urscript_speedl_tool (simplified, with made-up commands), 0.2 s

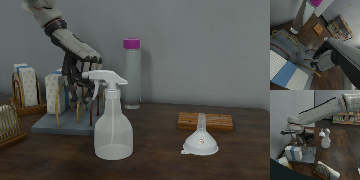R -161 313 1035, -11 98 -17, 99 8 -14, 2, tips 21 49 176, 23 84 178, 9 62 105, -14 57 94, -30 56 84. Camera 400, 0 27 96, 100 1 0

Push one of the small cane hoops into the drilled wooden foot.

speedl(in_tool([-0.002, 0.001, 0.015, 0.00, 0.00, 0.00]), a=5)
rq_move(249)
set_thumb([0.000, 0.000, 0.000])
set_index([0.000, 0.000, 0.000])
set_middle([0.000, 0.000, 0.000])
set_ring([0.000, 0.000, 0.000])
set_little([0.000, 0.000, 0.000])
